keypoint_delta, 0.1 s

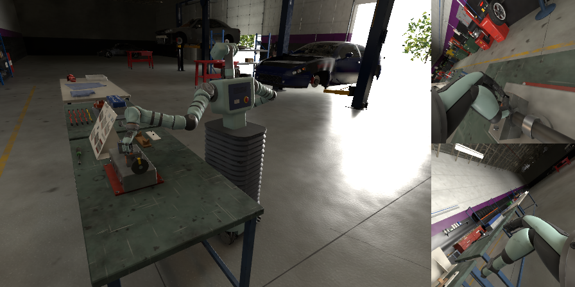R 57 516 2124, -85 5 -52, -53 -9 84, 81, tips 13 -10 103, 18 89 104, 3 90 105. L -412 501 1044, 0 100 0, 4 0 100, 0, tips 16 -30 90, 15 -48 92, 5 -36 58. Base. Camera 666, 1 38 92, 100 -2 0

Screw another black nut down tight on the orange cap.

R500500500499500500499500500 L499499499507501503495501496t501488493i503514491m500500498 B500500500
